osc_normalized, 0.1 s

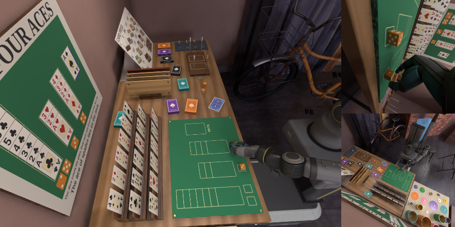R 440 9 855, 0 -84 -55, 100 0 0, 16, tips 12 19 104, 13 60 105, 5 37 62. Base. Camera 702 379 1524, 1 -64 -77, -100 5 -4

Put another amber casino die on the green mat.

[0.027, -0.123, 0.022, 0.029, 0.000, -0.001, 0.49, 0.000, 0.000, 0.000, 0.000, 0.000, 0.000, 0.000, 0.000, 0.000, 0.000, 0.000, 0.000]
